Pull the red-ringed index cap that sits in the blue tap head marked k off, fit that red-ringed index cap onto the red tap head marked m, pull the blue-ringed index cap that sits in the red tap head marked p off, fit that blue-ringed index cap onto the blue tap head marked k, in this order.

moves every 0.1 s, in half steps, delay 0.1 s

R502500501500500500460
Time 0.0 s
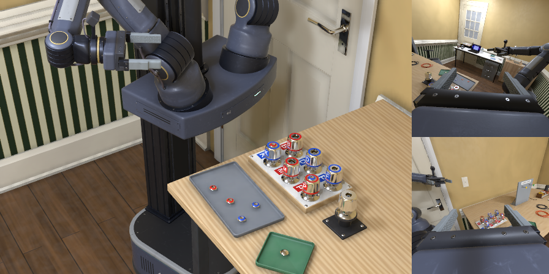C537 R469699609600507505505502400110e418672680 L552690675439507421421487560110e546662783

R511508501500500504460
R524520500500502509460
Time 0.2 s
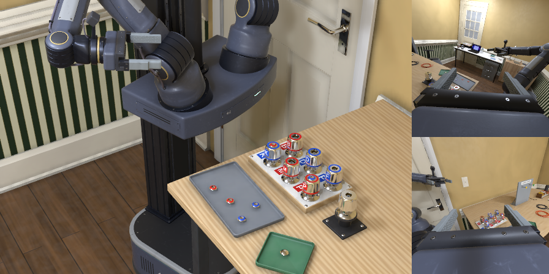C537 R469699609600507505505502400110e418672680 L552690675439507421421488560110e546662783

R547538500501504516500 L501500503
R569554500500504524460
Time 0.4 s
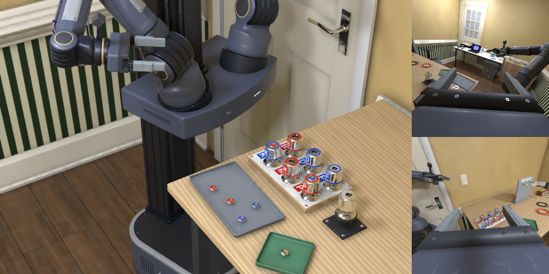C537 R472702609599511504504502400095e419671680 L552690675439507421421488560110e546662783

R584568500501506531460
R589574500500506533460
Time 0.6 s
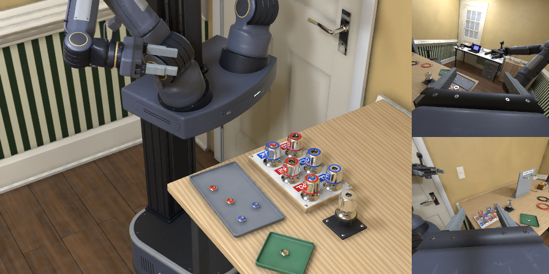C537 R480708608598521503502502400066e422669680 L552690675439507421421488560110e546662783

R589576500500508533469
R587576499500508533500
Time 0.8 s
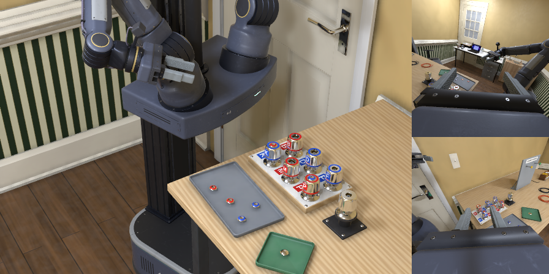C537 R490716609595532501500503400037e425667680 L552690675439507421421487560110e546662783

R589576500502508534500
R589576500502506534500
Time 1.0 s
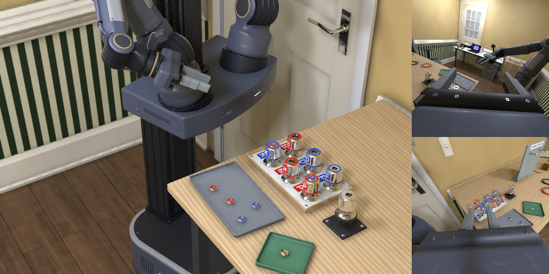C537 R501727608589546498496503400028e429664677 L552690675439507421421487560110e546662783

R589574500500506533500
R587574499500508533500
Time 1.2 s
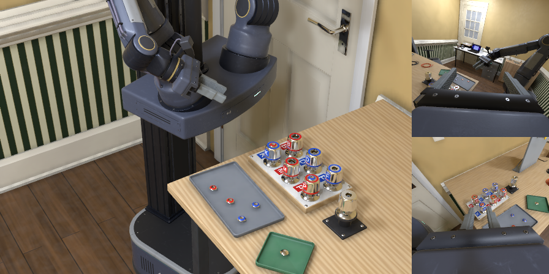C537 R508733609584554497495503400028e431663674 L552690675439507421421487560110e546662783

R587572499500508533500
R580566499501508531500
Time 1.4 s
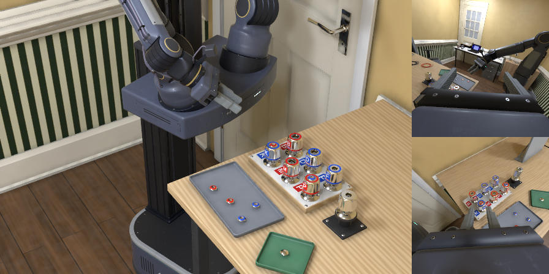C537 R520743608574567494491502400028e438661665 L552690675439507421421487560110e546662783

R566554501500506524500
R547538500499504517500
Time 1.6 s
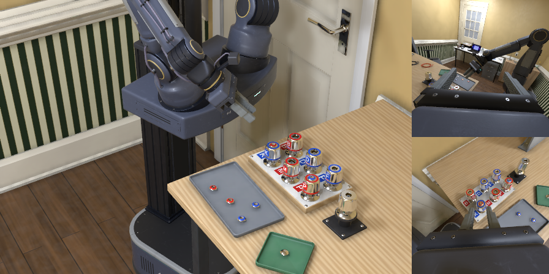C537 R526748608569573493489501401028e441660661 L552690675439507421421487560110e546662783

R527520500499502511500
R511506501
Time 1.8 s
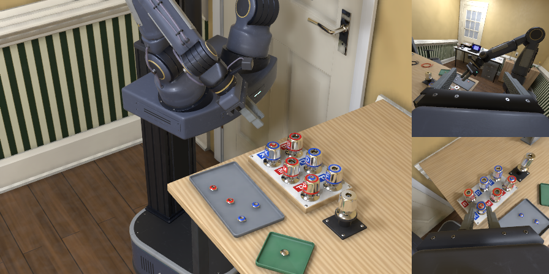C537 R530752608564576493488500401028e446660656 L552690675439507421421487560110e546662783

hold
hold
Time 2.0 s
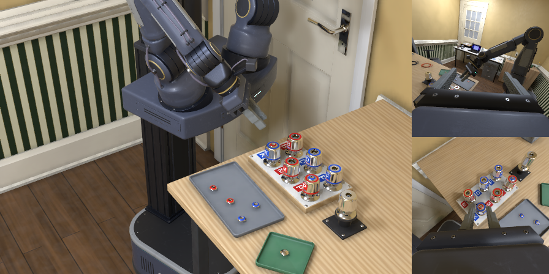C537 R531752608564577492488500401028e447660655 L552690675439507421421487560110e546662783

hold
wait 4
R509510500
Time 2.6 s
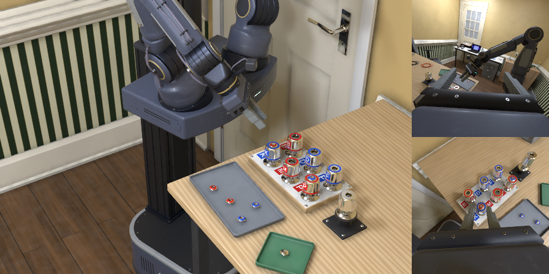C537 R531752608564577492488500401028e447660655 L552690675439507421421487560110e546662783

R521522499500502500500
R534534498
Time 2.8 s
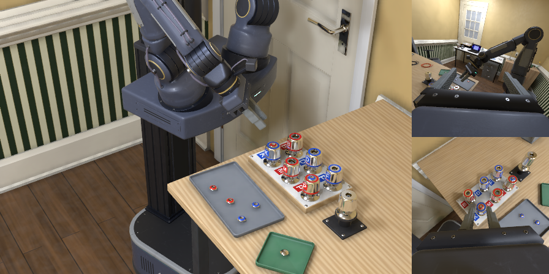C537 R532753608564577492488500401028e450660652 L552690675439507421421487560110e546662783

R539542497
R529542496
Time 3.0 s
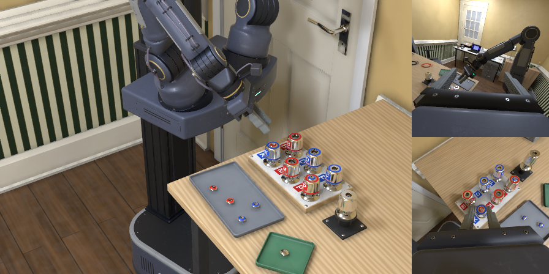C537 R535756608564577492487500401028e452660650 L552690675439507421421487560110e546662783

R514538498
R504530502
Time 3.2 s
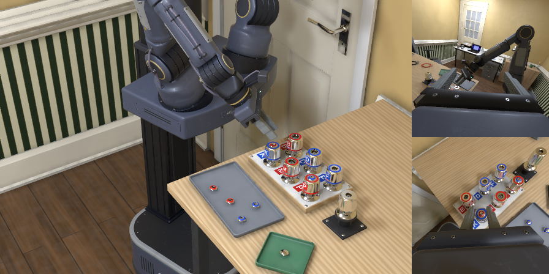C537 R539761607563577492487500401028e457660645 L552690675439507421421487560110e546662783

R501522503
R500518500
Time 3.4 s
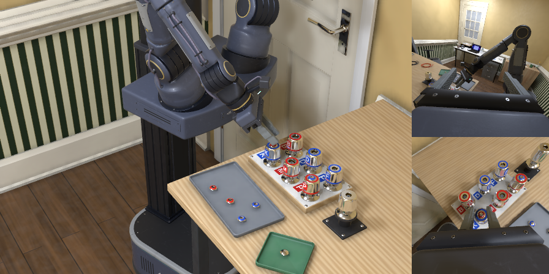C537 R539765607563577492487500401028e460661641 L552690675439507421421487560110e546662783

R499514502
R497508501
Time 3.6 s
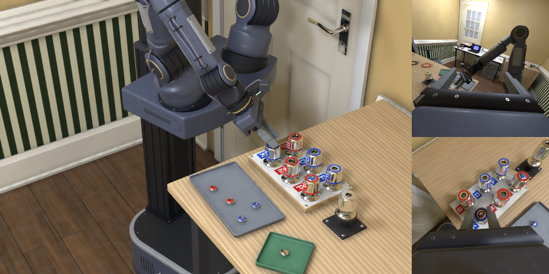C537 R540767607564577492487500401028e461662641 L552690675439507421421487560110e546662783

hold
hold
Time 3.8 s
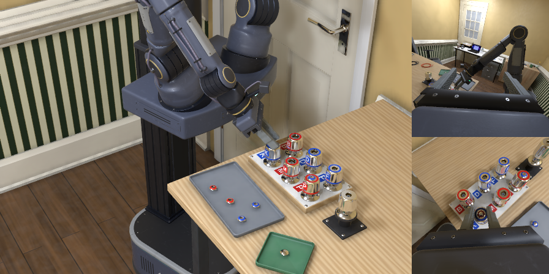C537 R540767607564576492487500401028e461662640 L552690675439507421421487560110e546662783

R499504502500500500472
hold
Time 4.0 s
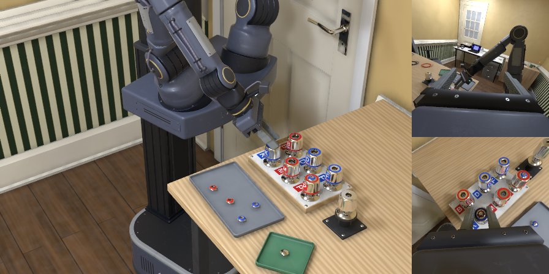C537 R540767607564576492487500401028e461662640 L552690675439507421421487560110e546662783

hold
hold
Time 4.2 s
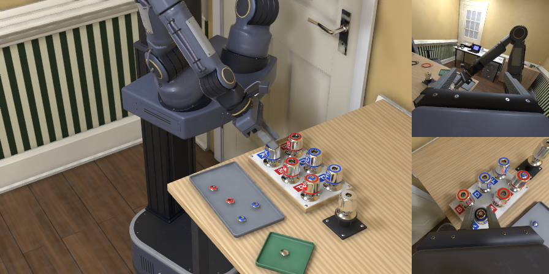C537 R540767607564576492487500401027e461662640 L552690675439507421421487560110e546662783

hold
hold
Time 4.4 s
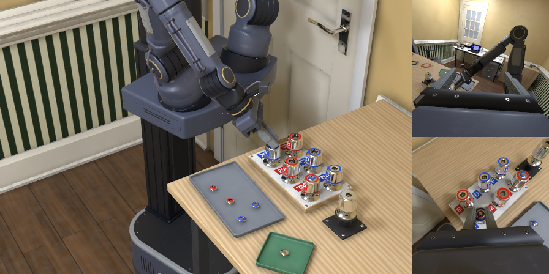C537 R539767607564576491487500401019e461662640 L552690675439507421421487560110e546662783

hold
hold
R498498504
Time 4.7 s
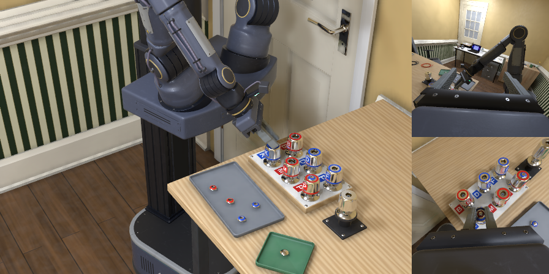C537 R539767607564576491487500401019e461662640 L552690675439507421421487560110e546662783

R498494504
R498488504 L499498502
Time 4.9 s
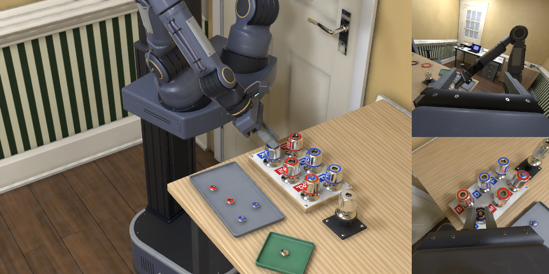C537 R539767607564577492487500401019e461662640 L552690675439507421421487560110e546662783

R498482504500500500500
R498476504
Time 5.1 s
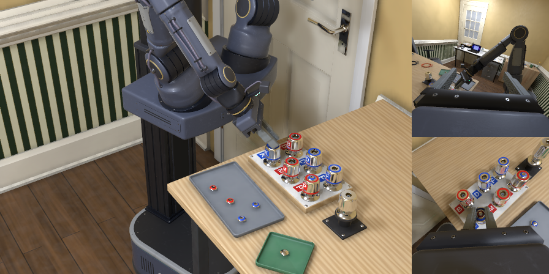C537 R539767607563577492487500401019e461662641 L552690675439507421421487560110e546662783

R498476504
R500486500
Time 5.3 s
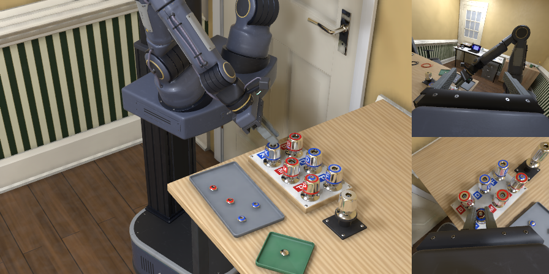C537 R539764608564577492487500401019e459661642 L552690675439507421421488560110e546662783

hold
hold
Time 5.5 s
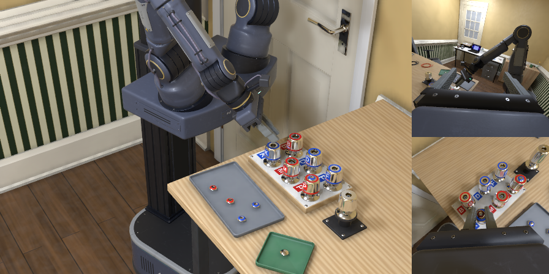C537 R539763607564577492487500401019e459661644 L552690675439507421421487560110e546662783

hold
R507498490
R515496474
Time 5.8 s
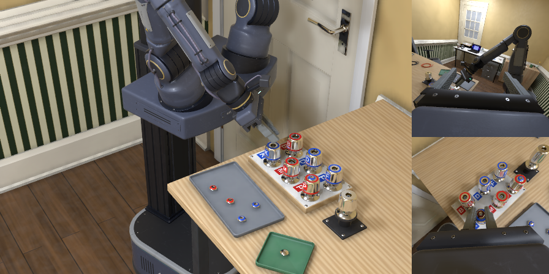C537 R540763607564577492487500401019e459661643 L552690675439507421421487560110e546662783

R526494455
R534494443
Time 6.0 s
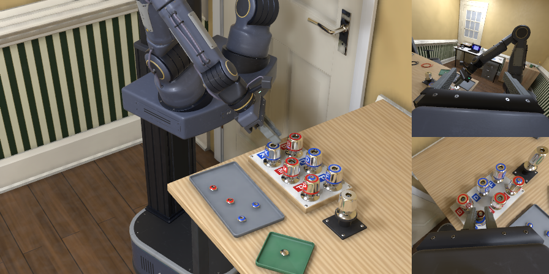C537 R542763603564577492487500401019e462662641 L552690675439507421421487560110e546662783

R533496445
R528498451
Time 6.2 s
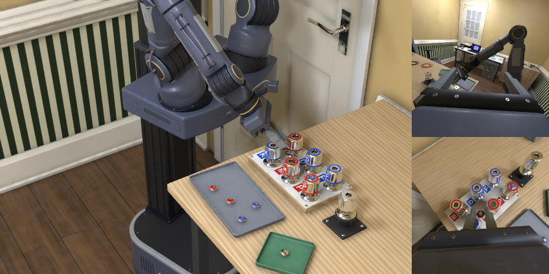C537 R545762598564577492487500401019e464662639 L552690675439507421421487560110e546662783

R519502465
R511510477
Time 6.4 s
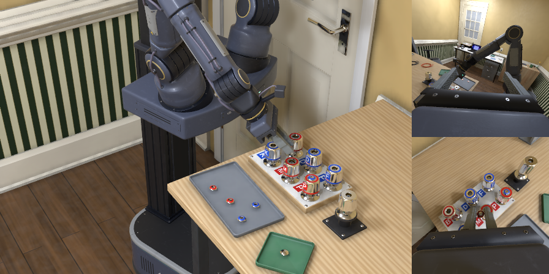C537 R548762593564577492487500401019e468663636 L552690675439507421421487560110e546662783

R504512491
R501512498
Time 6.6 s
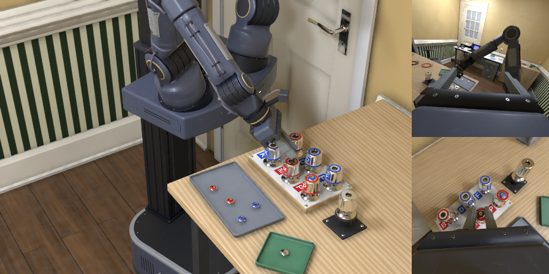C537 R550763590564577492487500401019e470665634 L552690675439507421421487560110e546662783

R499512502
R499510502
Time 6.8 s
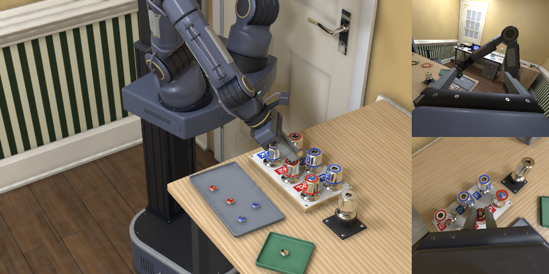C537 R550765590564577492487500401019e471665633 L552690675439507421421487560110e546662783

hold
R499504502
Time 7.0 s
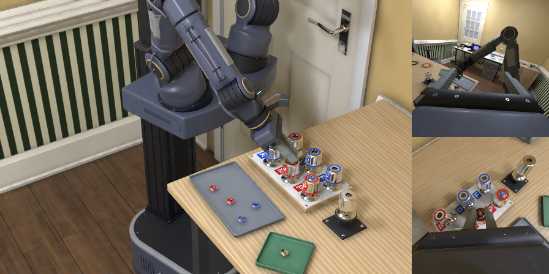C537 R550766590564577492487500401019e471666632 L552690675439507421421487560110e546662783

hold
hold
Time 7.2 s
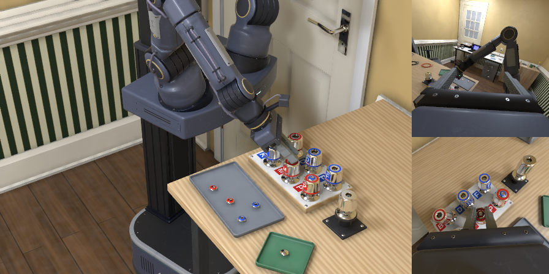C537 R550766590564577492487500401019e471666632 L552690675439507421421487560110e546662783

R499502502500500500510
R499502502500500500509
hold
